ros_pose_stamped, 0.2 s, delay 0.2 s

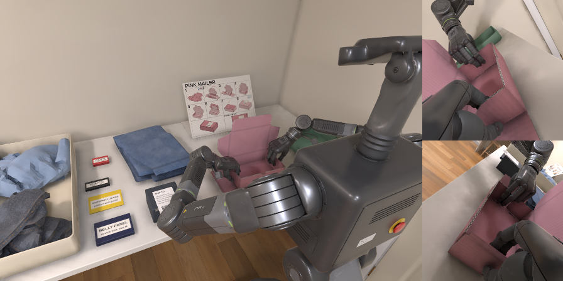R 451 -180 39, 2 8 -100, 2 100 8, 4, tips 16 38 123, 22 57 122, 6 57 120, -10 44 61, -21 39 57. L 447 45 19, 2 -26 -96, -4 96 -26, 0, tips 18 -42 123, 25 -53 126, 8 -54 126, -10 -42 56, -21 -41 51. Base. Camera -254 503 791, 74 -36 -57, -41 -91 5
right_pose: {position: {x: 0.4512, y: -0.1799, z: 0.0394}, orientation: {x: 0.010, y: 0.999, z: 0.042, w: 0.012}}
right_gripper: {position: 0.0039}
right_thumb: {thumb_x: 0.0158, thumb_y: 0.0381, thumb_z: 0.1229}
right_index: {index_x: 0.0223, index_y: 0.0570, index_z: 0.1220}
right_middle: {middle_x: 0.0056, middle_y: 0.0570, middle_z: 0.1203}
right_ring: {ring_x: -0.0105, ring_y: 0.0438, ring_z: 0.0612}
right_little: {little_x: -0.0211, little_y: 0.0395, little_z: 0.0568}
left_pose: {position: {x: 0.4465, y: 0.0452, z: 0.0194}, orientation: {x: -0.020, y: 0.991, z: -0.133, w: 0.007}}
left_gripper: {position: 0.0000}
left_thumb: {thumb_x: 0.0176, thumb_y: -0.0418, thumb_z: 0.1229}
left_index: {index_x: 0.0248, index_y: -0.0529, index_z: 0.1260}
left_middle: {middle_x: 0.0083, middle_y: -0.0535, middle_z: 0.1258}
left_ring: {ring_x: -0.0099, ring_y: -0.0425, ring_z: 0.0561}
left_little: {little_x: -0.0214, little_y: -0.0414, little_z: 0.0507}
base: {forward: 0.0000, left: 0.0000, turn_left: 0.000}

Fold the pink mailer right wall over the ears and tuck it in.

right_pose: {position: {x: 0.4501, y: -0.1794, z: 0.0337}, orientation: {x: 0.013, y: 0.999, z: 0.045, w: 0.003}}
right_gripper: {position: 0.0000}
right_thumb: {thumb_x: 0.0207, thumb_y: 0.0760, thumb_z: 0.1013}
right_index: {index_x: 0.0212, index_y: 0.0498, index_z: 0.1196}
right_middle: {middle_x: 0.0058, middle_y: 0.0509, middle_z: 0.1194}
right_ring: {ring_x: -0.0105, ring_y: 0.0448, ring_z: 0.0592}
right_little: {little_x: -0.0209, little_y: 0.0395, little_z: 0.0538}
left_pose: {position: {x: 0.4439, y: 0.0466, z: 0.0065}, orientation: {x: -0.021, y: 0.991, z: -0.128, w: -0.007}}
left_thumb: {thumb_x: 0.0192, thumb_y: -0.0685, thumb_z: 0.1094}
left_index: {index_x: 0.0194, index_y: -0.0348, index_z: 0.1174}
left_middle: {middle_x: 0.0050, middle_y: -0.0386, middle_z: 0.1170}
left_ring: {ring_x: -0.0101, ring_y: -0.0428, ring_z: 0.0560}
left_little: {little_x: -0.0212, little_y: -0.0412, little_z: 0.0513}
